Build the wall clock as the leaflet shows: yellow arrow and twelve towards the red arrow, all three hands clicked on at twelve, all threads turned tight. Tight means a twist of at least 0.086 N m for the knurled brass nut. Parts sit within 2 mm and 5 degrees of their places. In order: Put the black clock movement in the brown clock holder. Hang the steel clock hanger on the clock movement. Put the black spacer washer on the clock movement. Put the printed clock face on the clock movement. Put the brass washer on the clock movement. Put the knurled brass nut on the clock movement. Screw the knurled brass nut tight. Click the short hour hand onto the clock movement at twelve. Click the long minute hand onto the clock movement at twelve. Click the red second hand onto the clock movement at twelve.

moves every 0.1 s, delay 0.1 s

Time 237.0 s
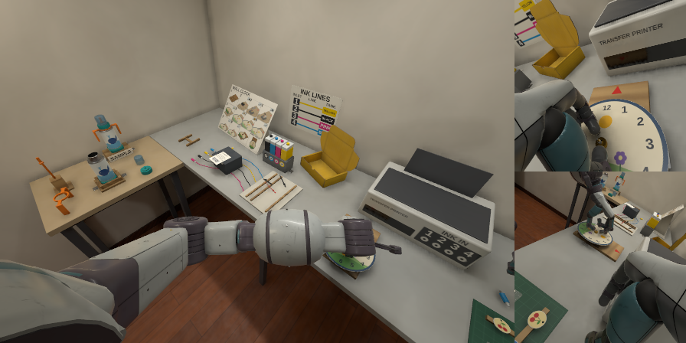C541 R683646307493599491416499554027t522525653i522590655m509554593e662557210 L577672344512599497478500402008t524462633i526421635m508446593e449629323

hold
L500500500500501500500t500497500i500503500
L500500500500502500500t500496500i500505500
L500500500500503500500t500496500
Lt500497500i501505500
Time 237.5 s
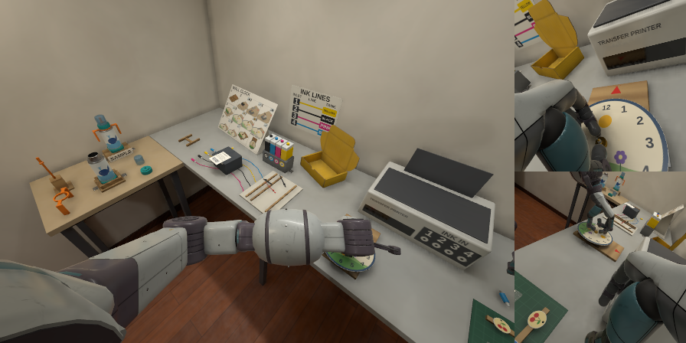C541 R683646307493599491416499554027t522525653i522590655m509554593e662557210 L577672344512599497476500403004t524459633i526425635m508446593e449629323

L500500500500502500500t500502500i501505500
L500500501500502500500i501505500
L500500500500503500500t500497498i500503498m500500499
L500501500500503500500m500500497
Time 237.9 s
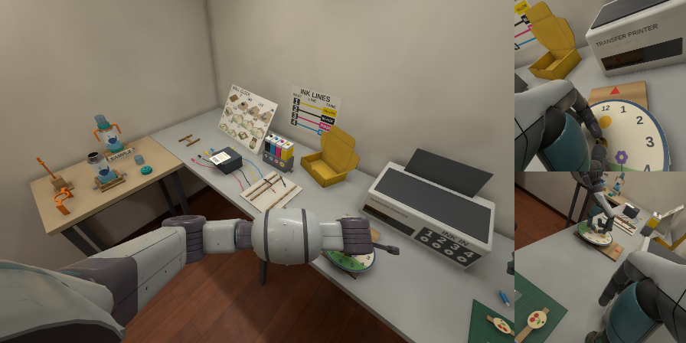C541 R683646307493599491416499554027t522525653i522590655m509554593e662557210 L578672344512599497473500404003t524460633i527429636m508446593e448629324

L500500499500504500500t500494498i500503498m500500497
L500500500500504500500m500500497
L501500500500505500500i501505498m500500497
L501500501500505500500t500494498i501506498m500500497
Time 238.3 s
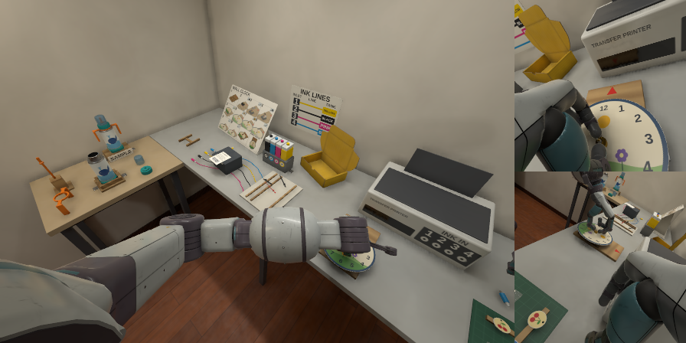C541 R683646307493599491416499554027t522525653i522590655m509554593e662557210 L577672344512599496468500405002t524459633i527428635m508445589e447628324

L500500500500506500500i501506497
L500501500500508500500e492493506
L501501500500517500500t501492497i502507497m500500498
L501501501499527499500
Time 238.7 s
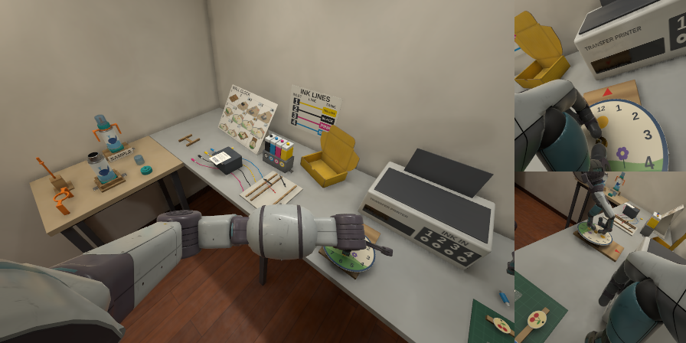C541 R683647307493599491416499554027t522525653i522590655m509554593e662557210 L578672344511599495458500409002t524459633i527428636m508445587e445626326

L502502501499538499500t501491497i501509496m500500498e478473522
L502502501499544499500
L502503500499544500500t501490496i501510495m500500498
L502503500499541500500e498464523
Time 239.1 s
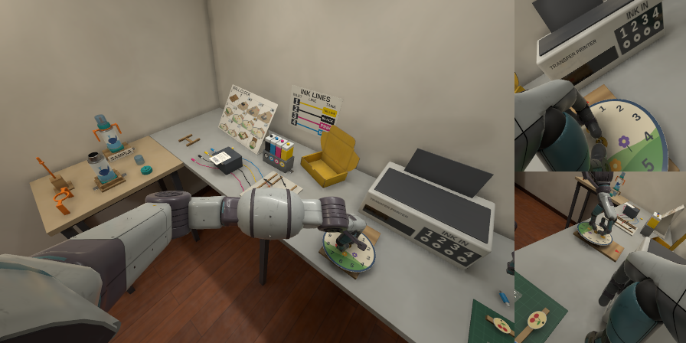C541 R683646307493599491416499554027t522525653i522590655m509554593e662557210 L578672344507599490417500444001t524458634i527428636m509445584e438616334

L502503499499538499500
L501503499499536499500t501489495i502511494m500500499
L501503498499535499500e517475515
L501502498499535500500t501488494i503513493m500499498
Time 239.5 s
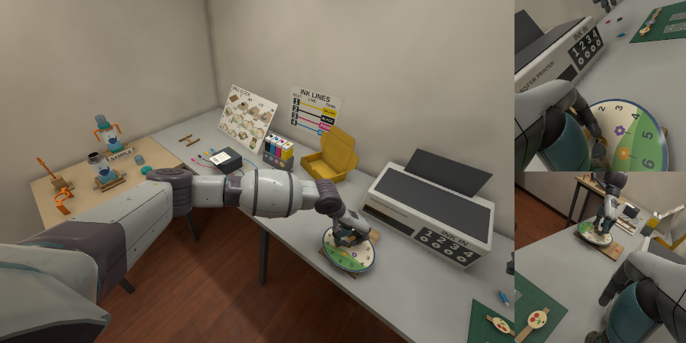C541 R683647307493599491416499554027t522525653i522590655m509554593e662557210 L579672345501599489400501500001t525458633i527427636m509445582e441600344

L501502498499536500500
L501502497499538500500
L500502496499540501500t500487494i502514493m500500498
L500502496500543501500
